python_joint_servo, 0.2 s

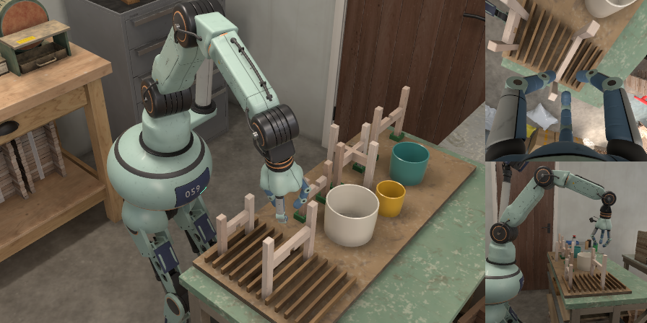R joints 19 24 80 14 73 -23, 510 -124 272, -1 20 -98, 100 -1 -1, 38, tips 0 -27 147, 23 13 147, -23 13 147. Torso joints 282. Base. Camera 1064 -888 1118, -53 59 -61, 75 66 -1
arm.servo_j([0.334, 0.423, 1.396, 0.244, 1.281, -0.406])
arm.gripper.move(0.038)
arm.move_thumb(0.000, -0.027, 0.147)
arm.move_index(0.023, 0.013, 0.147)
arm.move_middle(-0.023, 0.013, 0.147)
torso.move(0.282)
base.move(0.000, 0.000, 0.000)

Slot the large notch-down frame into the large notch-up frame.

arm.servo_j([0.361, 0.468, 1.348, 0.221, 1.270, -0.429])
arm.gripper.move(0.037)
arm.move_index(0.023, 0.014, 0.147)
arm.move_middle(-0.023, 0.014, 0.146)
